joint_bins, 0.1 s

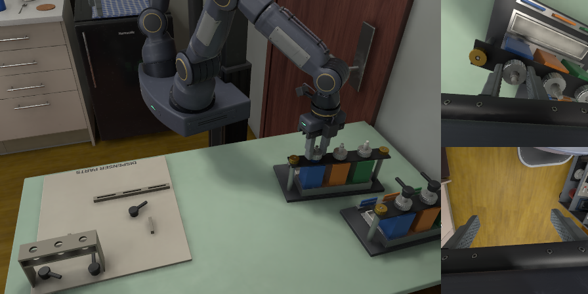R joints 20 -22 18 115 -13 85 -2, 250 -279 305, 0 0 -100, 0 100 0, 110. L joints 96 14 -20 90 16 59 -33, -84 626 142, 0 1 -100, -100 5 0, 35. Torso joints 533. Base. Camera 510 1196 775, -37 -69 -62, -88 47 1

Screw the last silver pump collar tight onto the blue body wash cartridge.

128 128 128 128 128 128 128 255 132 128 133 127 126 128 87 70 128 128 128 128
